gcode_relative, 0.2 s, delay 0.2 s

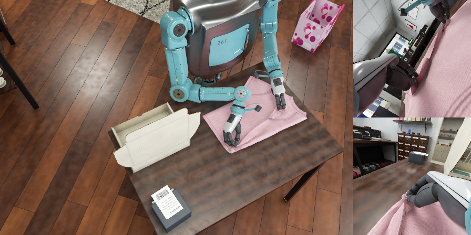R 506 -173 29, 58 0 -82, 11 -99 8, 0, tips 14 45 122, 21 55 125, 4 55 124. L 445 118 30, 59 0 -81, -74 42 -53, 0, tips 15 -43 122, 24 -52 124, 5 -53 124. Base. Camera 969 -683 1334, -46 23 -86, 47 88 -2

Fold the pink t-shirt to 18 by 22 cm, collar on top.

T1 G91 G1 X0.1 Y-2.2 Z-0.9
T1 M100 (thumb) -1.8 -15.7 9.0
T1 M100 (index) 0.7 11.2 5.7
T1 M100 (middle) 0.2 6.2 2.7
T2 G91 G1 X-0.5 Y0.1 Z0.5
T2 M100 (thumb) -1.4 15.4 9.0
T2 M100 (index) 1.5 -10.9 5.7
T2 M100 (middle) -0.7 -7.1 3.1
